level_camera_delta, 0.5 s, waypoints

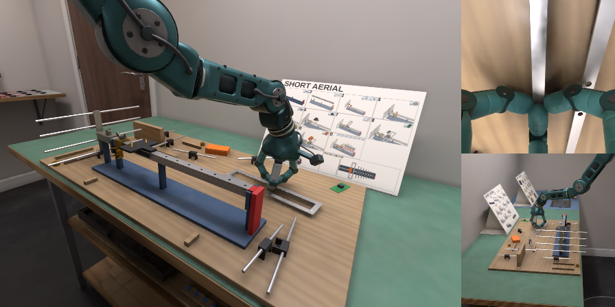R 122 297 524, -10 99 9, -95 -7 -32, 4, tips 0 -14 137, 14 8 137, 1 0 130. Base. Camera 315, 2 38 93, 100 -5 0

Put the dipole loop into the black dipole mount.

R500390500500500500496t500508494i489494492m501499498
